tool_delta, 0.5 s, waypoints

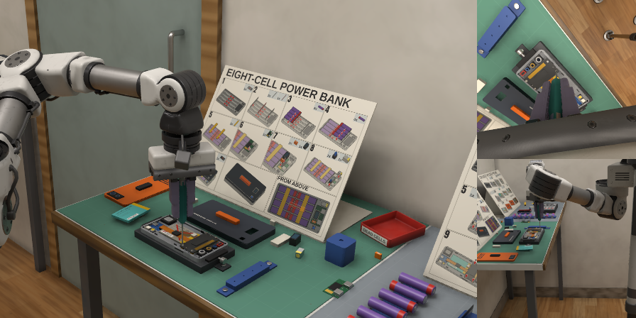R -87 510 992, 0 100 0, -94 0 -33, 14. Base. Camera 1466, 1 38 92, 100 -3 0

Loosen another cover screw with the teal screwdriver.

R500499497500500637486 B500500500
